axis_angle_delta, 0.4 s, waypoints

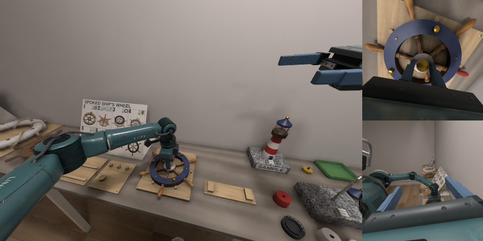R 373 -246 486, 19 98 -7, 97 -18 13, 110. L 515 43 46, 0 -1 -100, 99 -17 0, 36. Base. Camera 119 -2 517, 86 -2 -51, -2 -100 0

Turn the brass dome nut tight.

right position: 0.0 0.0 0.0
left position: 0.0 0.0 0.0; rotation: -0.01 -0.01 -1.00 0.9; gripper: 0.0
base: 0.0 0.0 0.0
